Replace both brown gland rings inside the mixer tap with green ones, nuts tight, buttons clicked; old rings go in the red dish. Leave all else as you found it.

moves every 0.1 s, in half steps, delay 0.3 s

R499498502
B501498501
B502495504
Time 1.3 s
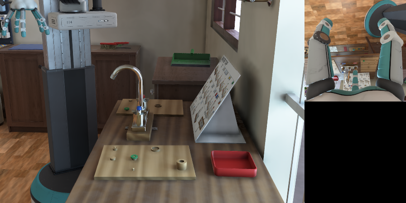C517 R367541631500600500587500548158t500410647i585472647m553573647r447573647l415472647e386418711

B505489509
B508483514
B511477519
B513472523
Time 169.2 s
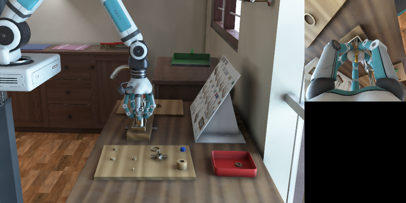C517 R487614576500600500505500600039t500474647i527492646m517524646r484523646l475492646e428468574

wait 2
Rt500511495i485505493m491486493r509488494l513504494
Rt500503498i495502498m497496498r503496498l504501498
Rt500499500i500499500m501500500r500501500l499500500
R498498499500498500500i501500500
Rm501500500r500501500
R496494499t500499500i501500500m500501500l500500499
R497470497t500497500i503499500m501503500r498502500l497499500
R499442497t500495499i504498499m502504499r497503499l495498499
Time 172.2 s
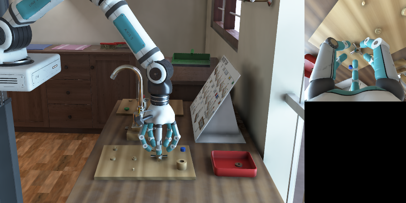C517 R506622520500600500505500600050t500467647i532490647m519527647r481527646l469490646e440486546

hold
R499498502
hold
R499498502
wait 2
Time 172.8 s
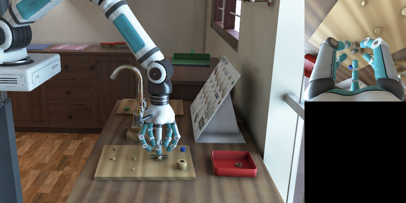C517 R506622520500600499505501600050t500467647i532490647m519527647r481527646l469490646e440486546

R497522501
R495544502
R495544502502500501500
R497528501
hold
R498502499
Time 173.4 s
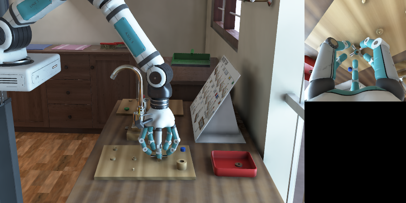C517 R505627520500600500505500600050t500467647i532490647m519527647r481527646l469490646e442489546

hold
hold
hold
Rt500504500i497501500m498497500r501498501l502501501
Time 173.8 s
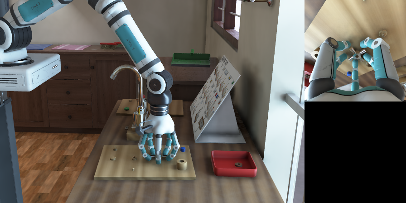C517 R505631520500600500505500600050t500467647i532490647m519527647r481527646l469490646e443491545

Rt500505500i495502500m497496500r502497501l504501501
Rt500506500m497496500r502496500l504501500
Rt500506500i495502500m497496500r503495500l506502500
Rt500505500i495502500m497496500r503495500l506502500
Rt500505500i495501500m497496500r503496500
Rt500501500i495501500m497495500r502498500l506502500
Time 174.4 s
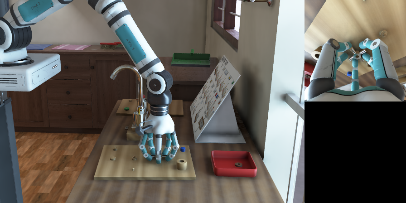C517 R505631520500600500505500600043t500471647i528491647m517524647r482525647l472491647e443491545

Ri495502500m500499500r501500500l506502500
Ri495502500m500500499r500500499l506502500
Ri495502500l506502499
Ri495502499l506502499
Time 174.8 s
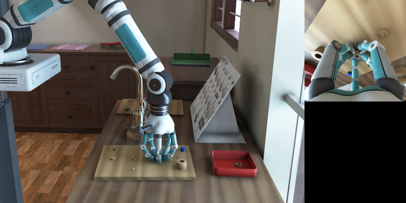C517 R505631520500600500505500600036t500475648i523492647m515521647r484522647l477493647e443491545

Ri494502500l506502500
Ri495502500
Ri495501500l505502500
Ri494502500l506502500
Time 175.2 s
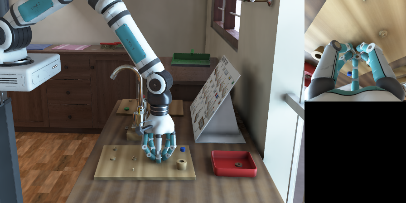C517 R505631520500600500505500600036t500475647i518494647m515521647r484522647l484495647e443491545

Ri494502500l501500499
Rt500503499i498501498m499498499r501498499l503501498
Rt500509496i490503492m494490495r506491495l511504492
Rt500515492i482506486m489483490r511484490l521506486
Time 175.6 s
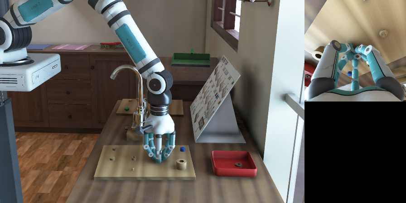C517 R505631520500600500505500600037t500475647i512496647m515522647r484522647l489496648e443491545

Rt500518490i477507483m486479486r514480487l525508482
R497486503t500517491m487480487r512481489l524507483
R496466507i479507485
R490446524
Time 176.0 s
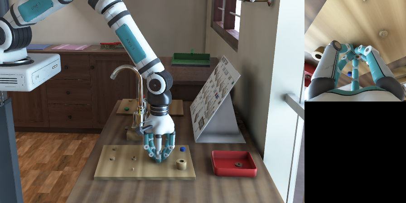C517 R505631520500600500505500600033t500477646i510497646m514520646r486521645l490497646e443491545

R481434550
R475432574
R469438584
R467446590
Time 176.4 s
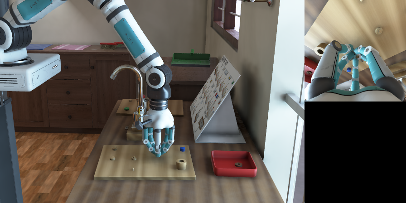C517 R504625523500600500506500600031t500477646i510497645m514520646r487520645l490497646e440486547

R466450592
R466454594
R465460596
R465466596
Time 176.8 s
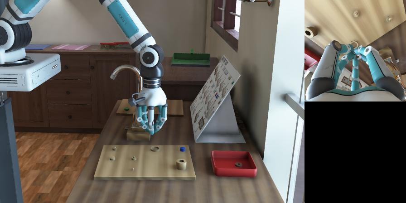C517 R499612540500600500505500600031t500477646i510497645m514520646r487520645l490497646e432473557

R465470596i480506486m488480487r510482489
R469482583
R478500558
R487508531
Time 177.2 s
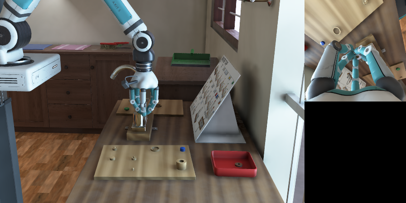C517 R492603561500600500505500600031t500477646i510497645m514520646r487520645l490497646e424465568

hold
hold
hold
Ri480506487m488479487r509481489l523506484
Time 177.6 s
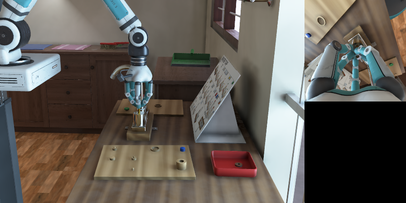C517 R487602574500600500506500600031t500477646i510497646m514520646r487520645l490497646e421462574

hold
hold
hold
hold
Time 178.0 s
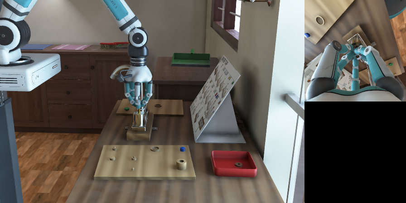C517 R487603575500600500505500600031t500477646i510497646m514520646r487520645l490497646e421462574

R497498497
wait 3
R499504497
R499508497501500498500
R499510497t501518490i481506487m489479487r509481489l524506483
R498510499
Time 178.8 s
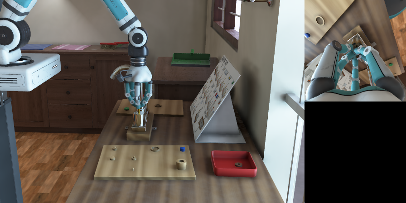C517 R487603574500600500505500600031t500477646i510496646m513519646r487519645l490497646e421462573

hold
hold
hold
R499508497
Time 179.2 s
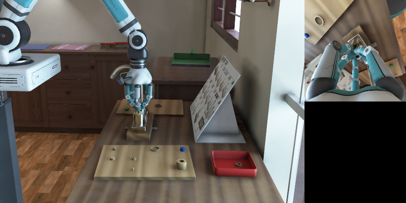C517 R487605574500600500505500600031t500477646i510496646m514519646r487519645l490497646e422463573

R499518497
R499518497
R498512499
hold
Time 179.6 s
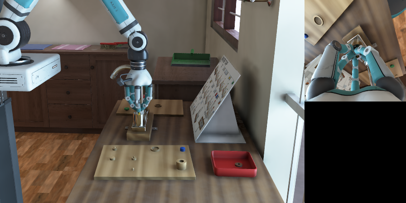C517 R487607574500600500505500600031t500477646i510496646m514519646r487519645l490496646e423464573

hold
Rt501518490i482506488r508481489
hold
hold
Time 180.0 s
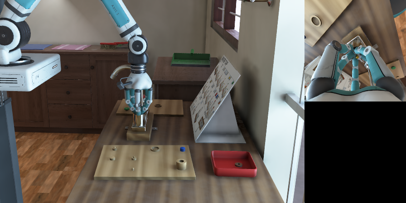C517 R487609574500600500505500600031t500477646i510496646m514519646r487519645l490496646e425465573

R499500497t500509495i490503494m494489494r504490495l513503492
Rt500501500i499500500m500499500r501500500l501500500
Rt500499500i501500500m500501500r500501500l499500500
Rm500501500r499501500
Rt500500499i500500499m500500499l500500499
R498494499t500499499i501500499m501500499l499500499
R499472497t500495500i505499500m503504500r496503500l495498500
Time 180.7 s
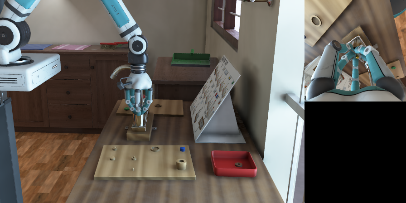C517 R487609574500600500505500600034t500475647i511496647m515521646r487521646l489496647e425465573

R503454492t500493500i511497500m505506501r494506501l489496500
R528462469t500495500i513496500m504505501r495505501l488496500
R554484447t500499500i512496500m502502500r498503501l488496500
R570510433t500502500m500499500r500500501
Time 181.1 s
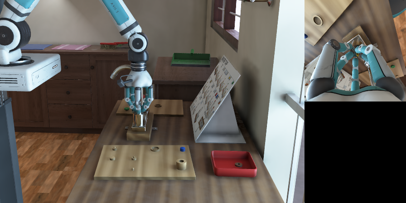C517 R487606574501600500505500600039t500472646i514495646m516523646r484522645l486495646e423464573

R570526431m499498500r501499500
R567536434m498498500r501498500
R566538436m498498500r502498500
R566540438
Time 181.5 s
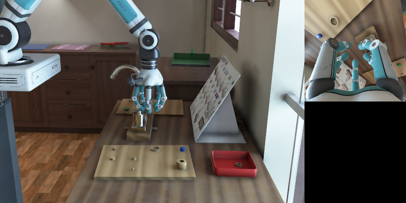C517 R499604563500600501505499600047t500470646i527491646m519526646r481526647l474491646e427467569

R564542437
R563544439
R561542441
R548534453
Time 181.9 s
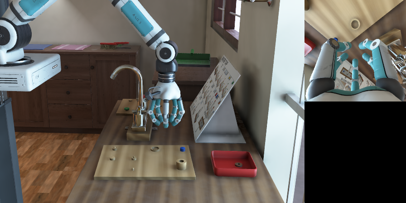C517 R514613550500600501505499600043t500471646i528491646m517524646r483524647l473491646e439479562

R532524469
R514510484
hold
hold
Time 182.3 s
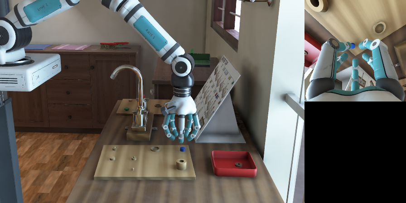C517 R526621538500600501505499600042t500471646i528491646m517523646r483524647l473491646e448493556

hold
hold
hold
R497522501
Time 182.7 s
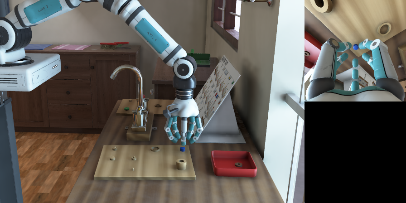C517 R527622537500600500505500600042t500471646i528491646m517523646r483524647l473491646e449496555

R497544503
R497544503
R499526502498502499500
R498510499
R498502499500500500500
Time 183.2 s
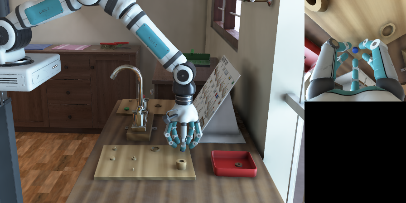C517 R527629538500600500505500600042t500471646i528491646m517523646r483524647l473491646e450499555

hold
hold
hold
Rt500503500i498501500m498498500r502497500l503501500
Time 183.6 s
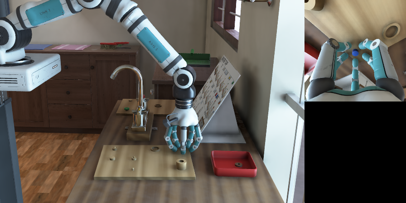C517 R527631538500600500506500600042t500471646i528491646m517523646r483524646l473491646e451501555

Rt500504500i496501500m498497500r502496500l504502500
Rt500504500m498497500r503496500l504502500
Rt500504500i496501500m498496500r503496500l504502500
Rt500504500i496501500m498497500r503496500l504501500
Rt500504500m497497500r503496500l504501500
Rt500504500i496501500m497497500r503496500l504501500
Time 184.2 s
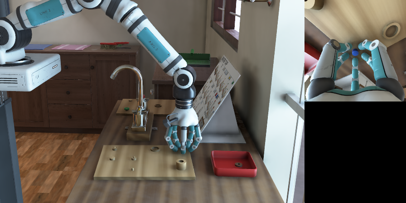C517 R527631538500600500506500600036t500474646i525492646m515521646r485521646l476492646e451501555

Rt500504500i496502500m497497500r503496500l504502500
Rt500504500i496502500m498496500r503496500l504502500
Rt500504500i496502500m498496500r503496500l504502500
Rt500504500i496501500m498496500r503496500l505501500
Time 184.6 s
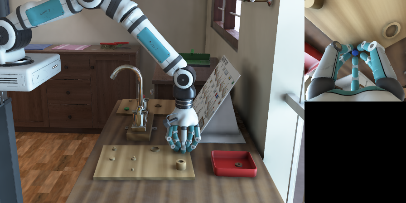C517 R527631538500600500506500600026t500479646i521493646m513518646r488516646l480493646e451501555

Rt500504500i496501500m497496500r503496500l505501500
Rt500499500i498501500m497496500r500500499l505501500
Rt500501499m499499499r501498499l502501499
Rt500508496i490503494m494492494r506491494l510503494
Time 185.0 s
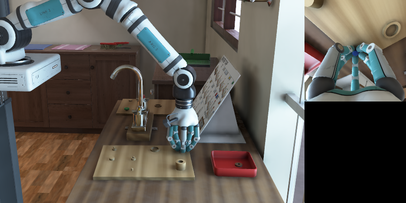C517 R527631538500600500506500600016t500483646i517495647m510513646r491512647l485495647e451501555

Rt500515492i481506488m489485488r512484488l518506487
Rt500517490i476507484m486481484r515481484l523507484
Ri477507485l522507485
R496490501500504500500
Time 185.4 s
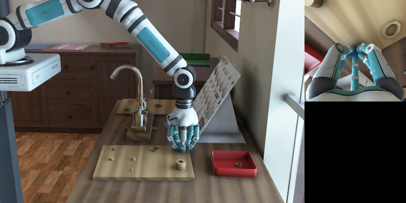C517 R527631538500600500506500600014t500484646i516495647m509512647r492511646l487496647e451501555

R492472506500510500500m487482486l521506486
R481454517501518498500r513482486
R466442533501528498500
R451440544500536500500
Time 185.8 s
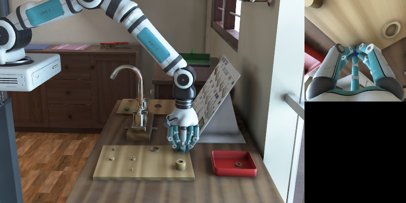C517 R527631538500600500507500600011t500485646i515495646m508511646r493510646l488496646e451501555

R444444551499538502500
R444448553499538502500
R443452554502538501500
R441454556502538501500
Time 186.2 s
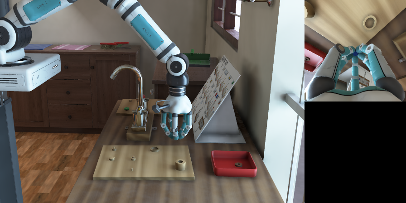C517 R520620544501600500526500597011t500485646i515495646m508511646r493510646l488496646e445489559

R438456557502538501500
R438458557500538500500
R438462557499538502500
R438468557501538503500m488481486r514483486
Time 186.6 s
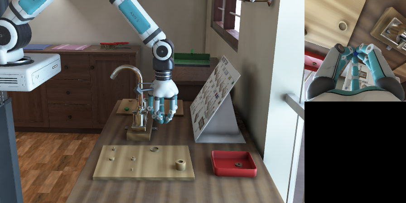C517 R508610556501600500552500585011t500485646i515495646m508511646r493510646l488496646e435475565

R436478556502538501500
R446492547502532501500
R464510532502522501500
R482516515502512501500
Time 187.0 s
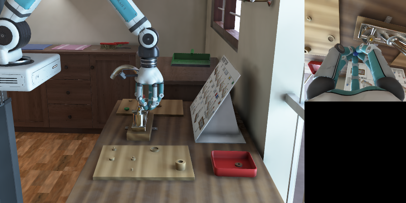C517 R495602569500600499574500567011t500485646i515495646m508511646r493510646l488496646e425465571

R492510504
hold
R499498497500500500500
hold
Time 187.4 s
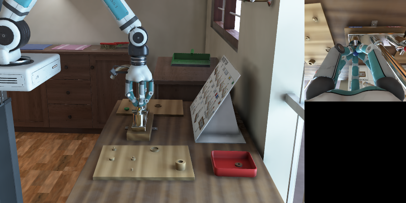C517 R487603577500600500585500553011t500485646i515495646m509511646r493510646l488496646e421463574

hold
R499502497
R501508496i477507484l521505486
R501510496
R499510497
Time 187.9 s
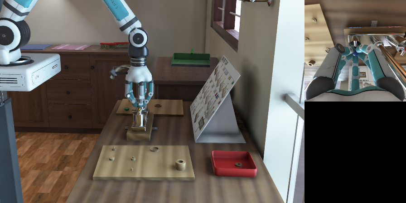C517 R487603577500600500585500553011t500485646i515495646m509511646r493510646l488496646e421463575

R496506499
hold
hold
Rt500512493i482506489m491485490r510487490l516504490
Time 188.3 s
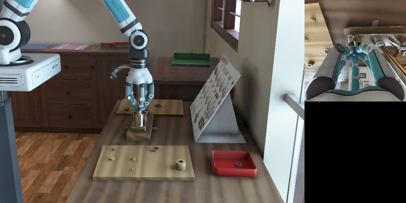C517 R488605576500600500585500553011t500485646i515495646m509511646r493510646l488496646e423464574

Rt500504498i494502497m497495497r504495497l506501497
Rt500499500i501500500m500501500r500501500l499500500
R498500499500498500500
Rt500499500m500500499r500500499
